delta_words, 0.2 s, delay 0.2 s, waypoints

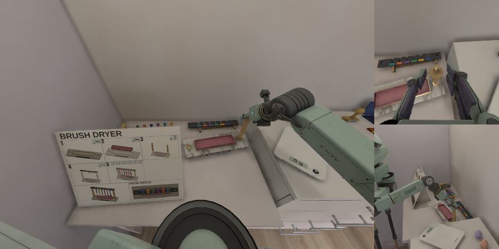R 285 383 426, 5 77 64, 100 0 -8, 45. Base. Camera 563, 0 71 71, 100 0 0

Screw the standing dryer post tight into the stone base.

R left 1 up 14 away 1 tipnear 22 ccw 8 tipright 1 B500501500
